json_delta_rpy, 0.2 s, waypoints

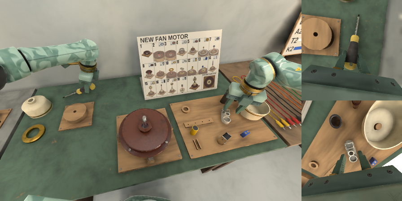R 509 -311 64, 1 0 -100, -30 -95 0, 39. L 581 369 58, -7 34 -94, 98 18 -1, 32. Base. Head 6 50. Camera 163 7 495, 64 6 -77, 10 -100 0

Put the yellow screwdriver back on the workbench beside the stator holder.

{"right": {"position": {"x": -0.1, "y": 0.2, "z": 0.1}}, "left": {"position": {"x": 9.9, "y": -1.4, "z": -12.5}, "rotation": {"roll": -7.4, "pitch": -1.6, "yaw": 3.1}, "grip": 0.27}, "head": {"pan": 0.1, "tilt": 0.0}}
